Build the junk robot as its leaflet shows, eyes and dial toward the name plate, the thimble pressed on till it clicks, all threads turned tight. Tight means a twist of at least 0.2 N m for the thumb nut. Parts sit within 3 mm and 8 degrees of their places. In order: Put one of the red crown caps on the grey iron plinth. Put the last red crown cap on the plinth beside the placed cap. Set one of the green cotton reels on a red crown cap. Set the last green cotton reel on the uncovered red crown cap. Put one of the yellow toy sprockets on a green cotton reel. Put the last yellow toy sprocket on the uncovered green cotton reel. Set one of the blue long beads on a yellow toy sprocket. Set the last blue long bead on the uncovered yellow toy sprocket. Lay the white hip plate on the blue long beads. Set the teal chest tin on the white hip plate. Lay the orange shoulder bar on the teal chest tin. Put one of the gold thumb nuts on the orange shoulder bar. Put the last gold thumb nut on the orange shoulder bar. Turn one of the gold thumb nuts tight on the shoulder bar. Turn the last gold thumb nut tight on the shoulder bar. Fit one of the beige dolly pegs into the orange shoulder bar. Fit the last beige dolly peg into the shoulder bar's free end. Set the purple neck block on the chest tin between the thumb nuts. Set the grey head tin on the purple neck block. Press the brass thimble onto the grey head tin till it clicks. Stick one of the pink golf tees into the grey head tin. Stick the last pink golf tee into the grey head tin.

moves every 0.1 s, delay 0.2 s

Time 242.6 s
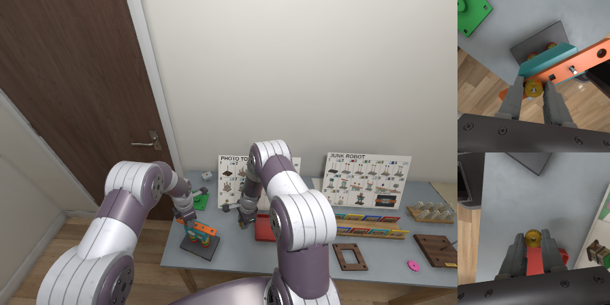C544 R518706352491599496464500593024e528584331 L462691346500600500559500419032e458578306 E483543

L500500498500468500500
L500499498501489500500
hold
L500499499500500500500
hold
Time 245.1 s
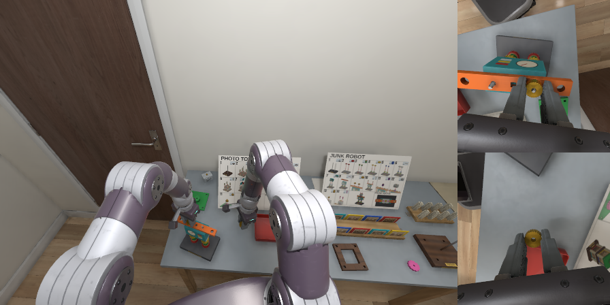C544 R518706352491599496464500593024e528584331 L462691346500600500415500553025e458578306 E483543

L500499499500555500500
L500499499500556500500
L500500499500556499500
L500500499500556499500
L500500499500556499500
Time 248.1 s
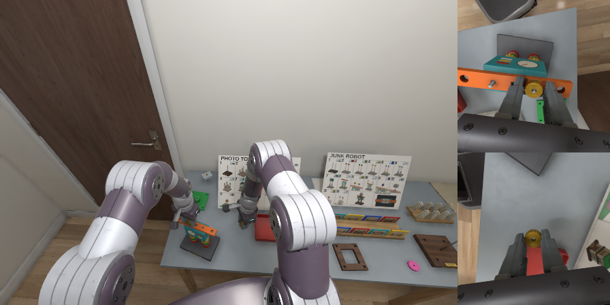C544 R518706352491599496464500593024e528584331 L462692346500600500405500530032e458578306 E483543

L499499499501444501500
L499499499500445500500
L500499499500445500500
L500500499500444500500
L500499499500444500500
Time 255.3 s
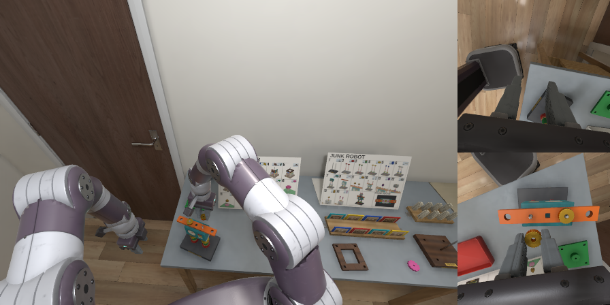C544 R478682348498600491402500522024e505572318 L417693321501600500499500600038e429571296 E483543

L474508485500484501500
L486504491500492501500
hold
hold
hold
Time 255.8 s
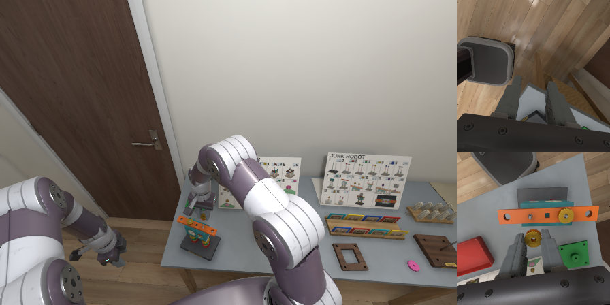C544 R478682348498600491402500522024e505572318 L403698313501600500469500595038e417575292 E483543

hold
hold
L501499500
R502499500
L502499500
hold
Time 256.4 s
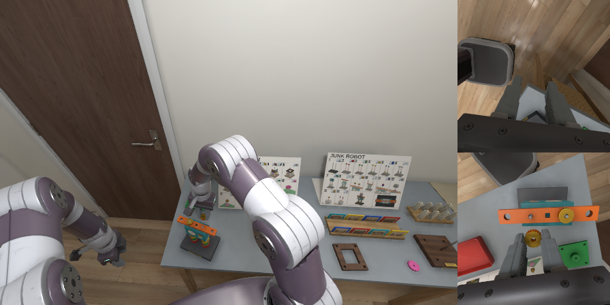C544 R478682348498600491402500522024e505572318 L402697313500600500470500595038e417575292 E483543

hold
hold
R500500495
R499501490
R499502487
R498503486
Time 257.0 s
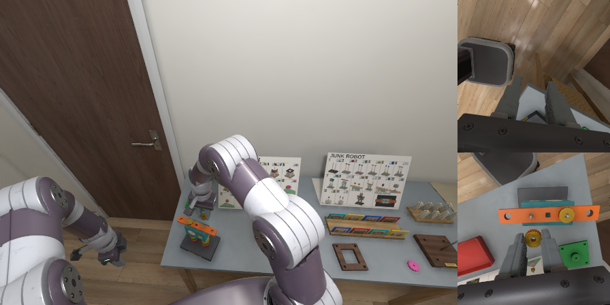C544 R478682347498600491402500522024e505571317 L403697313500600500470500595038e417575292 E483543

R498505488
R500506492
R501506496
R501504498
hold
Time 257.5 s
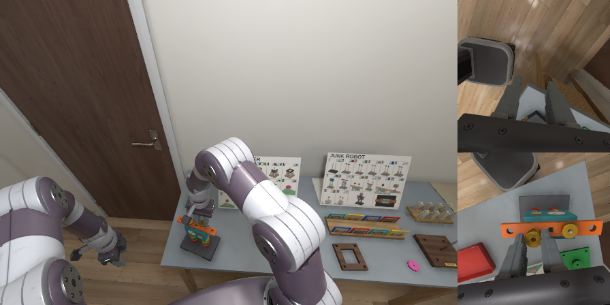C544 R477685342498600491402500522024e503572316 L403697313500600500470500595038e417575292 E483543

R501500499
hold
hold
R501501500
R501504500
R501505500
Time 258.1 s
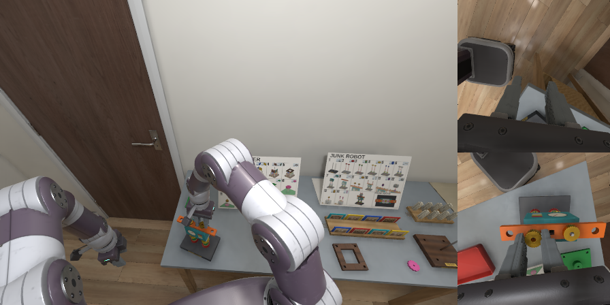C544 R476686341498600491402500522024e503573316 L403697313500600500470500595038e417575292 E483543

R501504500
R501502499
hold
hold
hold
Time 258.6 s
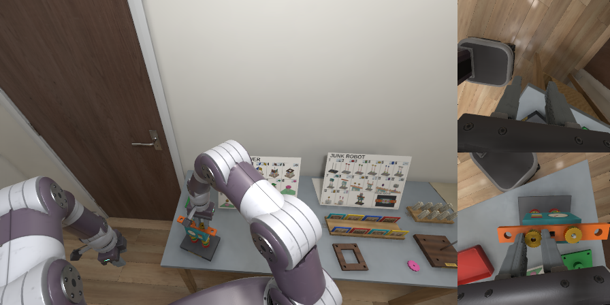C544 R476689342498600491402500522024e502574317 L403697313500600500470500595038e417575292 E483543

R501502499
R501505499
hold
hold
hold
R502501500
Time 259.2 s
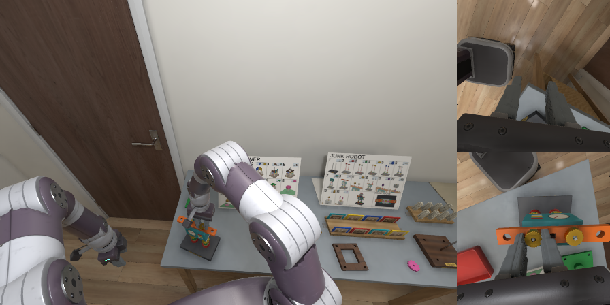C544 R476690342498600490402500522024e502575317 L403697313500600500470500595038e417575292 E483543

R502502500
hold
hold
R502501499500499500510
R502499499501499500508 L501499500
R502499499505500498500
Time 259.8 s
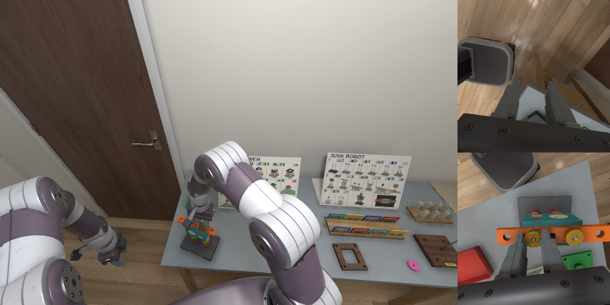C544 R476690342498600490402500522024e502576318 L403698314500600500470500595038e417576293 E483543

R501499499509500498500
R501500498508500499500
hold
hold
R501499500
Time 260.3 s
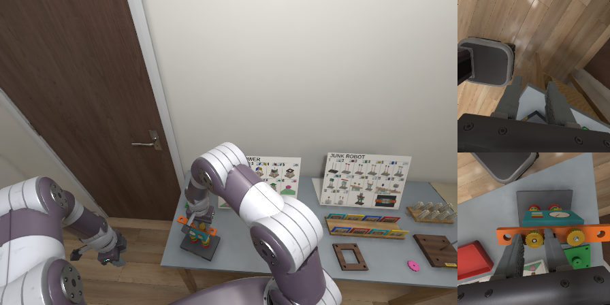C544 R477690341500600500402500521032e501574314 L403697313500600500470500595038e417575292 E483543

R501499500500496500500
R500499500500476500500
R500499499500455500500
R501499499500445500500
R501499499499443500500
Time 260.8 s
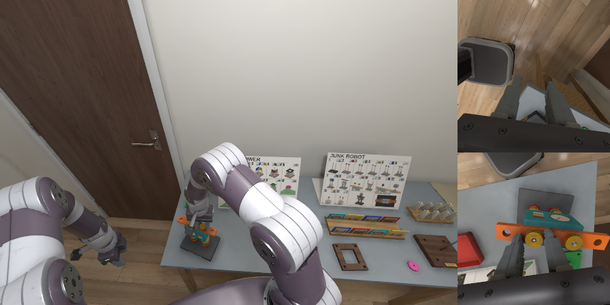C544 R476690341500600500400500497032e501574314 L403697313500600500470500595038e417575292 E483543

R501500500499443500500
R501500500500443501500
R501499499500443501500
R501498499500443500500
R501499499500443500500
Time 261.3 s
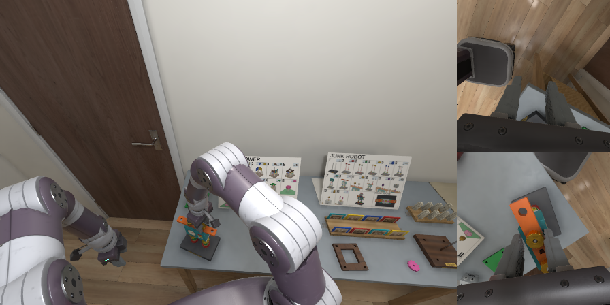C544 R476690341500600500455500411032e501574314 L403697313500600500470500595038e417575292 E483543

R501499499500443501500
R501499500500443501500
R501499500500443500500
R502500499500443500500
R501500499500443500500
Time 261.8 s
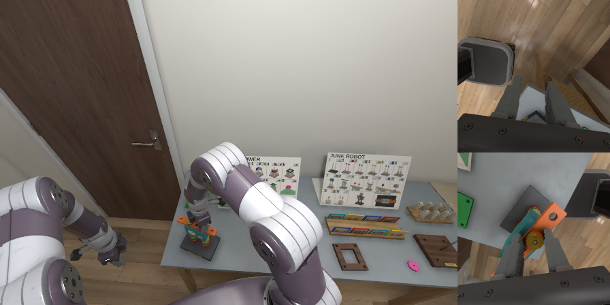C544 R476690342500600500557500418032e501574314 L403697313500600500470500595038e417575292 E483543

R501499499500443501500
R501499499500443501500
R501499500500443500500
R501499500500447500500
R501499499500467501500
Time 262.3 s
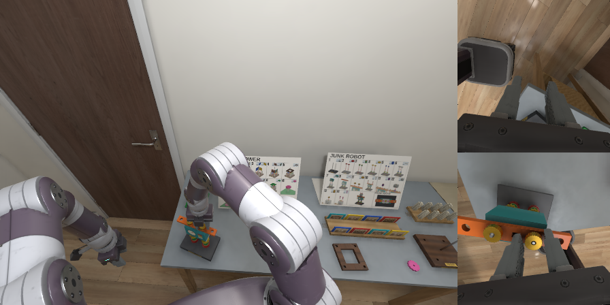C544 R476690341500600500599500511032e501574314 L403697313500600500470500595038e417575292 E483543

R501499499500488501500
R501499499500498500500
hold
hold
hold
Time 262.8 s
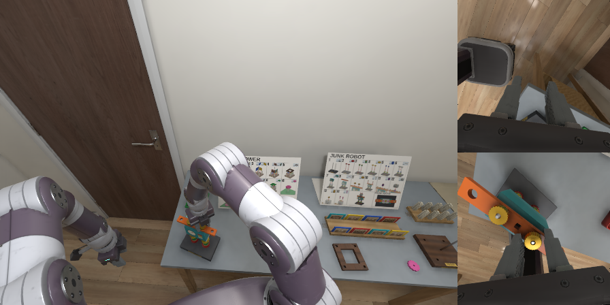C544 R476690341500600500587500549032e500574314 L403697313500600500470500595038e417575292 E483543

R501500498
hold
R501499498
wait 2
R501499499500523500490
R501499499500546500500
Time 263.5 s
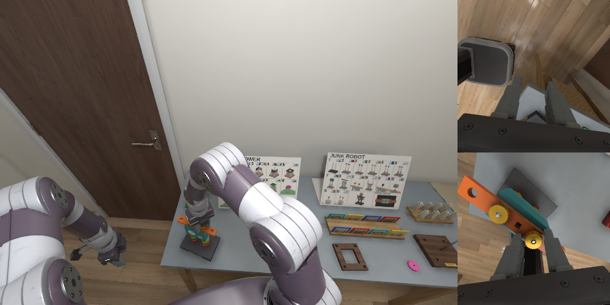C544 R476690341500600500587500549032e500574314 L403697313500600500470500595038e417575292 E483543

R501500499500555500500
R501500499500556500500
R501500499500556499497
R501500499500555499500
R501500499500555499500
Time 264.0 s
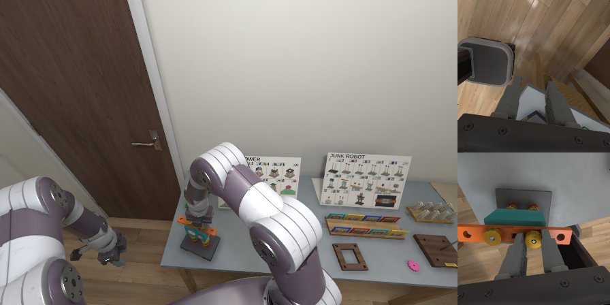C544 R476690341500600500597500476025e500574314 L403697313500600500470500595038e417575292 E483543

R501500499500556500500
R501500499500556500500
R501500499500555499500
R501500499500555499500
R501500499500556500500
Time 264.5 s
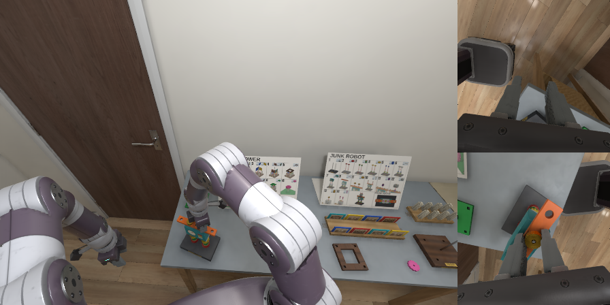C544 R476690341500600500528500404025e500574314 L403697313500600500470500595038e417575292 E483543

R501500499501556500500
R501500499500555500500
R501500499500555500500
R501500499500556500500
R501500499500556500500
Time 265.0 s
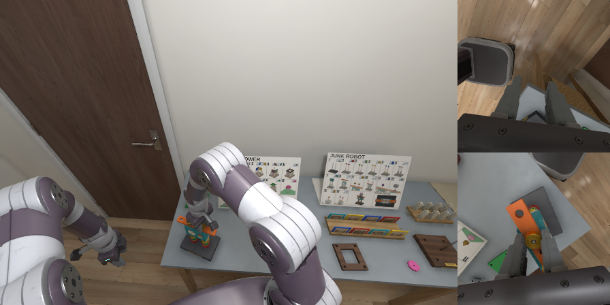C544 R476690341500600500431500427025e500574314 L403697313500600500470500595038e417575292 E483543

R501500499500555500500
R501500499500555499500
R501500499500556499500
R501500499500556500500
R501499499501555500500
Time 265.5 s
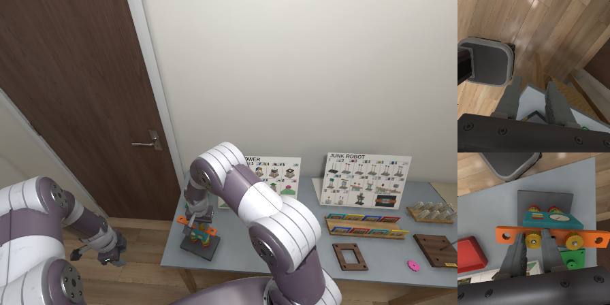C544 R476691341500600500403500523025e500574314 L403697313500600500470500595038e417575292 E483543

R501500499501555500500
R501500499500556500500
R501500499500556500500
R501500499500555500500
R501500499501555500500
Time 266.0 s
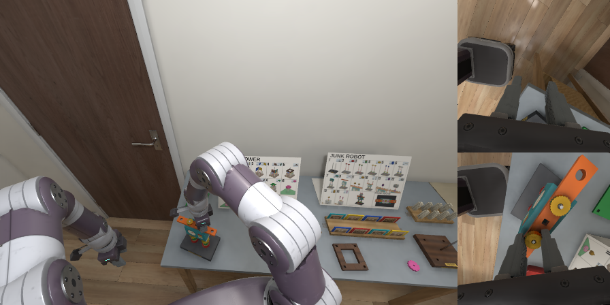C544 R476691341500600500471500596025e500574314 L403697313500600500470500595038e417575292 E483543

R501500499501552499500
R501499499500533500500
hold
hold
R500499499500477500507
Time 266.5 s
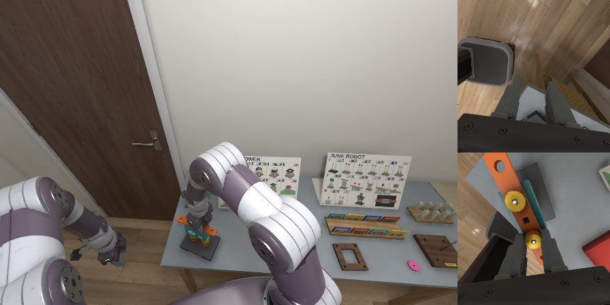C544 R476691341500600500557500582025e500574314 L403697313500600500470500595038e417575292 E483543

R500499499500454500500
R500499499500445500500
R501500499500444501500
R501500499499444501500
R501499499499444500500
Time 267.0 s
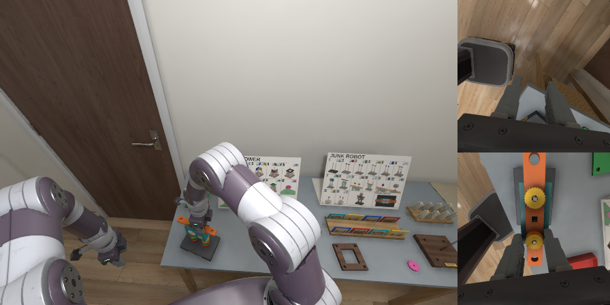C544 R476691341500600500508500600032e500574314 L403697313500600500470500595038e417575292 E483543

R501499500500445500500
R501499500500445501500
R501499499500445501500
R501499499500444501500
R501499499500444500500
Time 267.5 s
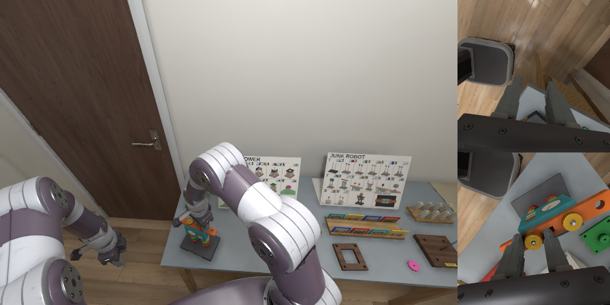C544 R476691341500600500418500557032e500574314 L403697313500600500470500595038e417575292 E483543

R501499499500445500500
R501499499499445500500
R501500499499444500500
R501500500500444501500
R501499500500445501500
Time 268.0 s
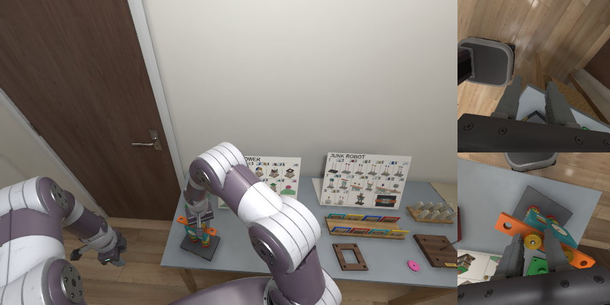C544 R476691341500600500410500457032e500574314 L403697313500600500470500595038e417575292 E483543

R501499499500445500500
R501499499500444500500
R501499499500444501500
R501499500500445501500
R502499500500445500500
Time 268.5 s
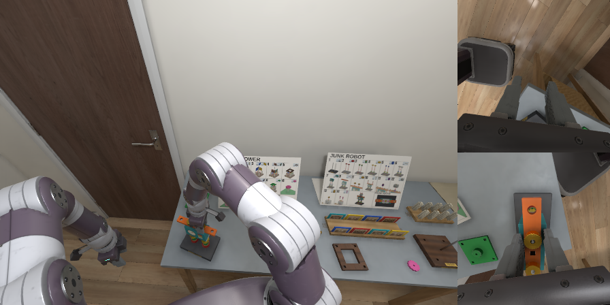C544 R476691341500600500492500400032e500574314 L403697313500600500470500595038e417575292 E483543

R501499499500444500500
R501500499500444501500
R501500499500445501500
R501499499500445500500
R501499499500444500500
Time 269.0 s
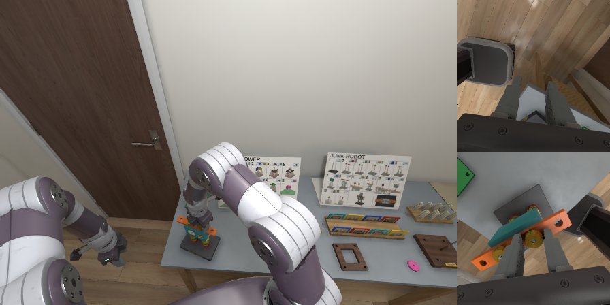C544 R476691341500600500582500443032e500574314 L403697313500600500470500595038e417575292 E483543

R501499500500444501500
R501499500500449501500
R501499499500468500500
hold
hold
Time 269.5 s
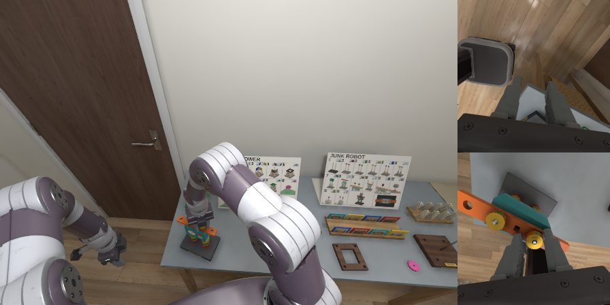C544 R476691341500600500592500540032e500574314 L403697313500600500470500595038e417575292 E483543

R501499500500500501500
hold
hold
R502499499500524500490
R502499499500547499500
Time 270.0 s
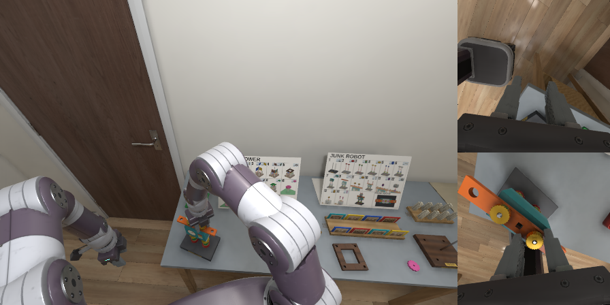C544 R476691341500600500587500550032e500574314 L403697313500600500470500595038e417575292 E483543

R501499499500555499500
R501499499500555500500
R501499499501556500500
R501499499501556499500
R501499499500556500500
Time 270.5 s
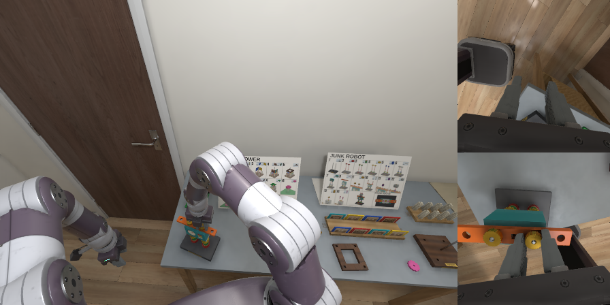C544 R476691341500600500597500476025e500574314 L403697313500600500470500595038e417575292 E483543

R501500499500556500500
R501500499500556500500
R501500499500555500500
R501500499500555500500
R501500499500556500500
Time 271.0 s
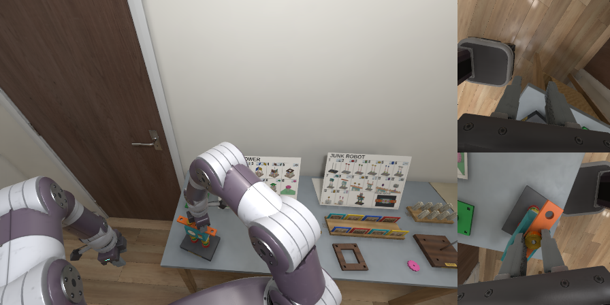C544 R476691341500600500528500404025e500574314 L403697313500600500470500595038e417575292 E483543

R501500499500556500500
R501500500500556500500
R501500500500556500500
R501500500500555499500
R501500500500555499500
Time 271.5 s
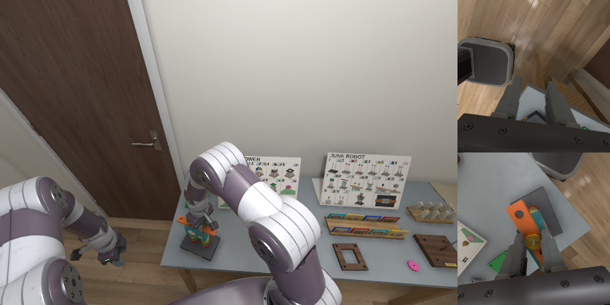C544 R476691341500600500431500428025e500574315 L403697313500600500470500595038e417575292 E483543

R501500500501556500500
R501500500501556500500
R501500500500556500500
R501500500500556500500
R501500500501555500500
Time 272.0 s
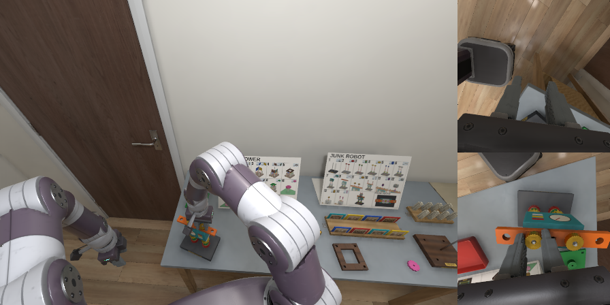C544 R476691341500600500403500523025e500574315 L403697313500600500470500595038e417575292 E483543

R501500500501555499500
R501500500501555500500
R501500500501556500500
R501500500500556500500
R501500500500556500500
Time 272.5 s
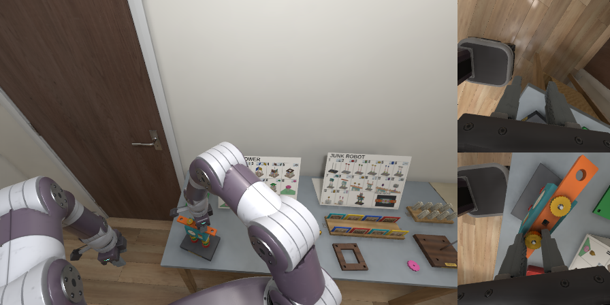C544 R476691341500600500471500596025e500574315 L403697313500600500470500595038e417575292 E483543

R501500499501552500500
R501500499501532499500
R501499499500511500500
R501499499500502500500
hold
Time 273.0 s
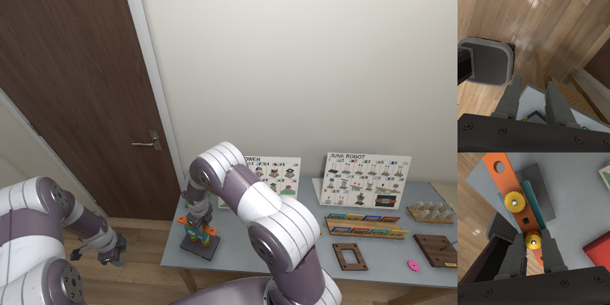C544 R476691341500600500557500582025e500574315 L403697313500600500470500595038e417575292 E483543

hold
R501499499500477500510
R501499499500453500507
R501499499500445501500
R501500500499444501500
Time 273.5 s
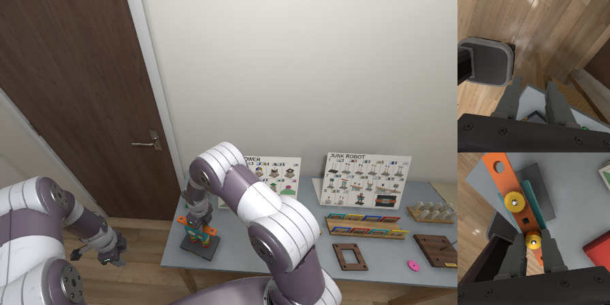C544 R476691341500600500548500588034e500574314 L403697313500600500470500595038e417575292 E483543

R502500500499444500500
R501499499500444500500
R501499499500444501500
R501499499500445501500
R501499499500445500500
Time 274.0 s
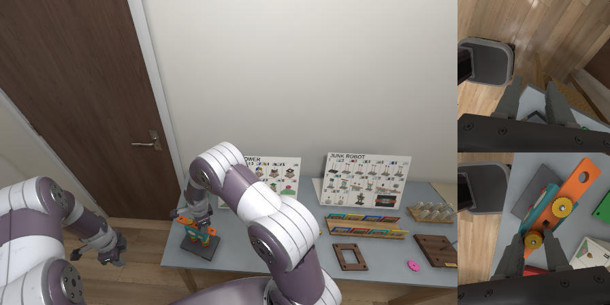C544 R476691341500600500448500585032e500574314 L403697313500600500470500595038e417575292 E483543

R501499499500444500500
R501500499499444500500
R501500500499444500500
R501499500500444501500
R501499499500445501500
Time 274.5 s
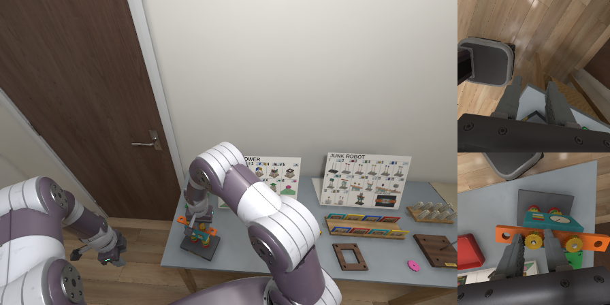C544 R476691341500600500400500497032e500574315 L403697313500600500470500595038e417575292 E483543

R502499499500445500500
R501499499500444500500
R501499499500444501500
R501499499500444501500
R501499500500444500500
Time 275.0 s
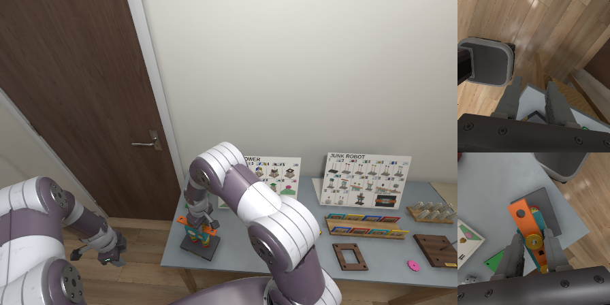C544 R476691341500600500452500412032e500574315 L403697313500600500470500595038e417575292 E483543

R501499500500444500500
R501500499500444500500
R501500499500445500500
R501499499500445500500
R501499499500444501500
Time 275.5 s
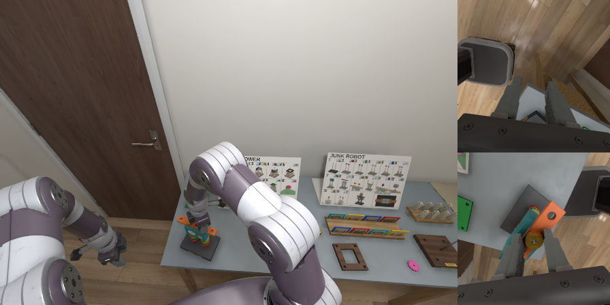C544 R476691341500600500553500415032e500574315 L403697313500600500470500595038e417575292 E483543

R501499499500444501500
R502499499500444500500
R501499500500444500500
R501499500499448501500
R501499499499468501500
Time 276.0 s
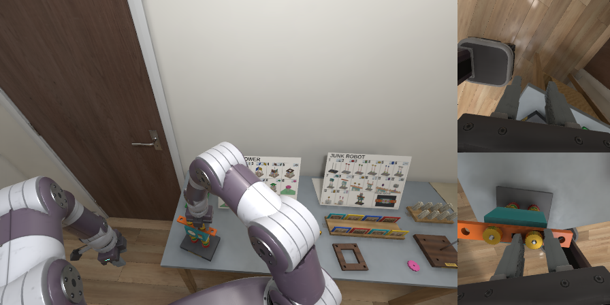C544 R476691341500600500600500503032e500574314 L403697313500600500470500595038e417575292 E483543

R501500499500489500500
hold
hold
R501498499500523500490
R502498500501546500500
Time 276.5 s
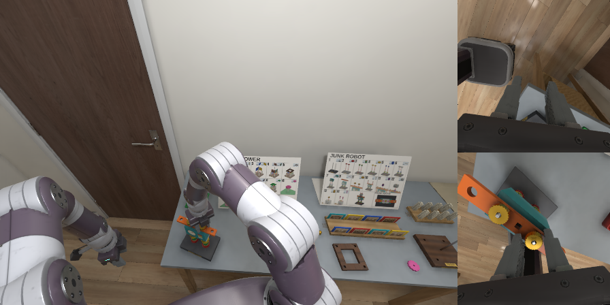C544 R476691341500600500586500551032e500574315 L403697313500600500470500595038e417575292 E483543

R502498500501555500500
R501499500500556500500
R501499499500556500500
R501499499500556499500
R501499499500556499500
